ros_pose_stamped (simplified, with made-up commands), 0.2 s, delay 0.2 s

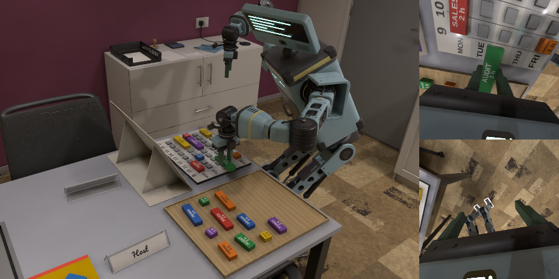R 335 -332 230, 0 1 -100, -35 -94 -1, 110. L 489 307 74, -1 1 -100, -92 -39 1, 30. Base. Camera 839 1611 945, -18 -85 -50, -98 19 4
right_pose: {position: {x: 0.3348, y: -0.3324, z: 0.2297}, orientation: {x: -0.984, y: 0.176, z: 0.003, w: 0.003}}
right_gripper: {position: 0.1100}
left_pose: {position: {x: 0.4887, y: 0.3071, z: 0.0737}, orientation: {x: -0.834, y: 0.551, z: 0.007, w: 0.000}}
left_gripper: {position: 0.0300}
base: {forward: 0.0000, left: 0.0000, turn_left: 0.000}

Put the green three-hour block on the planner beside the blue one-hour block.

right_pose: {position: {x: 0.3345, y: -0.3326, z: 0.2294}, orientation: {x: -0.984, y: 0.176, z: 0.003, w: 0.004}}
left_pose: {position: {x: 0.5090, y: 0.2198, z: 0.0690}, orientation: {x: -0.837, y: 0.548, z: 0.003, w: -0.001}}
left_gripper: {position: 0.0200}
base: {forward: 0.0000, left: 0.0002, turn_left: 0.000}
